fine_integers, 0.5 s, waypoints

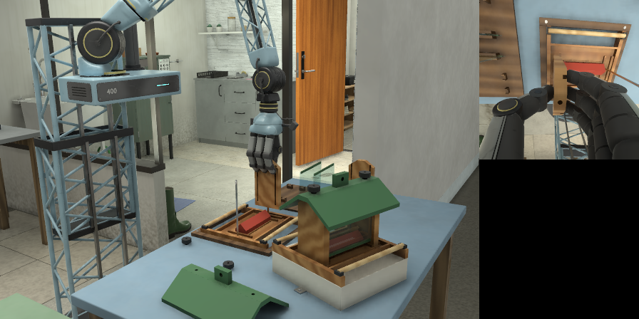R 526 274 186, 1 -6 -100, 12 -99 7, 12, tips 0 -18 174, 30 16 178, 0 16 177, -30 16 177. Base. Camera 1483 -933 609, -65 72 -25, 75 66 -3
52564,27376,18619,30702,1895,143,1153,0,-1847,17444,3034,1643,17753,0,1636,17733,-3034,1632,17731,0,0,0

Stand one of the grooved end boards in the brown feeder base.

52516,27372,15660,30739,1886,191,7,0,945,15988,3034,23,17080,0,2,17051,-3034,2,17050,13,0,-1
